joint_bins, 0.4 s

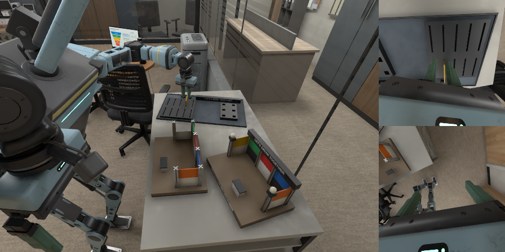R joints 159 67 -94 111 -60 116 -130, 378 -353 393, 0 1 -100, 0 -100 -1, 110. L joints 105 75 -81 96 87 -88 -88, 476 489 110, 0 -1 -100, -95 31 0, 23. Torso joints 397. Base. Camera 577 -501 699, -6 77 -63, 100 9 1

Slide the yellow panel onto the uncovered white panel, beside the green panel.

128 128 128 128 128 128 128 255 118 134 130 99 129 138 137 53 128 128 128 128
